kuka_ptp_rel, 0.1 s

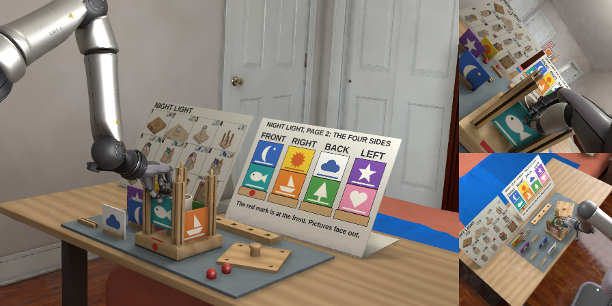R joints 123 1 -18 129 -9 66 15, 467 -263 135, 38 -8 -92, 91 -14 39, 0, tips 12 32 105, 20 44 106, 5 44 106, -8 36 48. Torso joints 823. Base. Camera -650 -1150 526, 83 53 -20, 54 -84 4

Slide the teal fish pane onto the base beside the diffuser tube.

PTP_REL {A1 -0.95, A2 0.14, A3 0.36, A4 -0.51, A5 0.39, A6 0.41, A7 -0.24}
GRIP(0.0)
